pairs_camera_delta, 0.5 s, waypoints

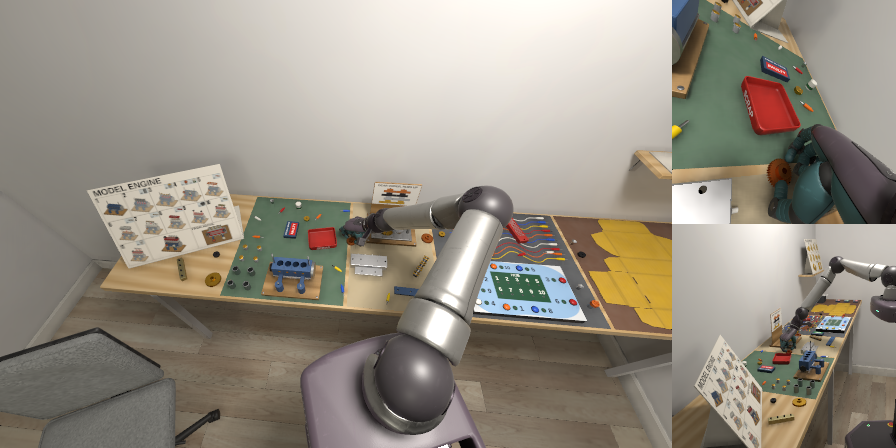R 62 66 1069, -2 62 79, -79 -50 37, 14, tips 17 26 106, 18 68 108, 6 44 74, -10 41 66, -21 39 60. Base. Camera 879, 0 -63 -78

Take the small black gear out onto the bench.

position x=+13 y=-49 z=-58 rotation rx=+0.0 ry=+1.6 rz=+2.0 grip=-1 thumb thumb_x=+0 thumb_y=+1 thumb_z=+0 index index_x=+0 index_y=-2 index_z=-1 middle middle_x=+0 middle_y=+0 middle_z=+0 little little_x=+0 little_y=+0 little_z=+0 | base forward=+0 left=+0 turn_left=+0.0
